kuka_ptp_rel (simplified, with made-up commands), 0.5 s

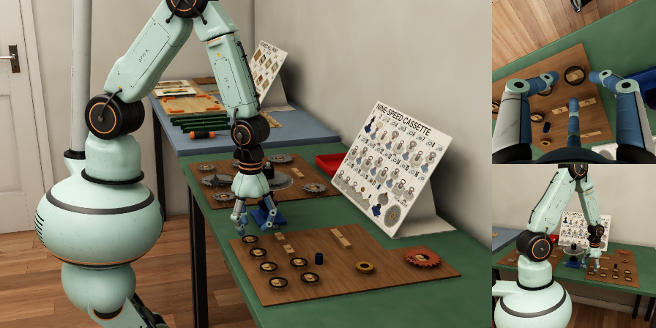R joints 46 26 129 14 21 -86, 240 -270 51, -1 1 -100, 89 45 0, 53, tips 0 -35 147, 30 17 147, -30 17 147. Torso joints 291. Base. Camera -362 -1550 718, 40 86 -33, 91 -42 -1

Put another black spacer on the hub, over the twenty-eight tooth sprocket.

PTP_REL {A1 -0.25, A2 2.31, A3 -0.27, A4 1.36, A5 -1.96, A6 -1.20}
GRIP(52.6)
